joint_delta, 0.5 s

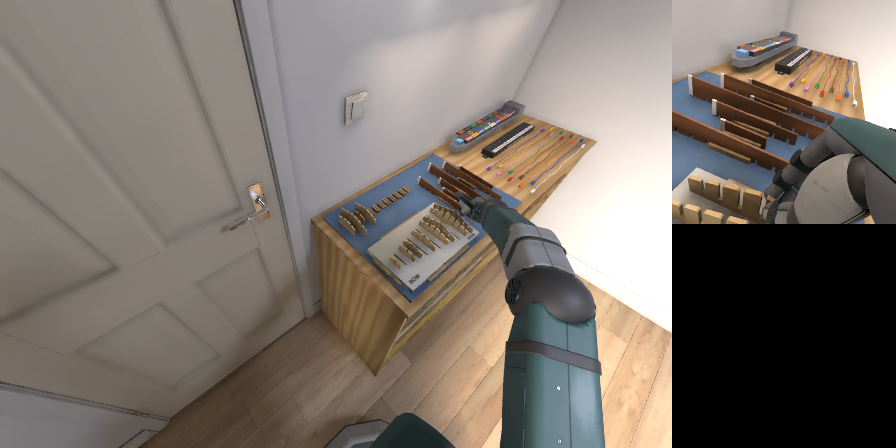R joints -32 65 54 14 42, 726 465 894, 2 49 -87, 100 0 2, 0, tips 14 38 124, 21 53 125, 5 53 125. Torso joints 613. Base. Head 52 49. Camera -11 234 1562, 41 52 -75, 78 -62 0

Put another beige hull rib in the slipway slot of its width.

R502491505505499506t500497500i500503500m500503500
